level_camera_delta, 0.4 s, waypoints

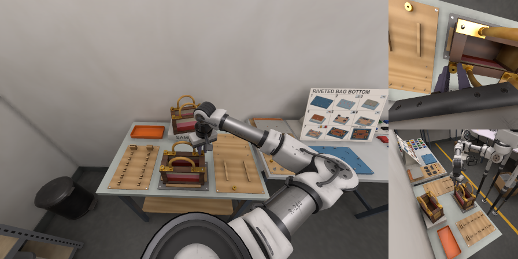R 38 517 384, 0 100 0, -92 0 -40, 18. Base. Camera 665, 0 70 72, 100 0 0

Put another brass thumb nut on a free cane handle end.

R501501500500593500482 B500500500
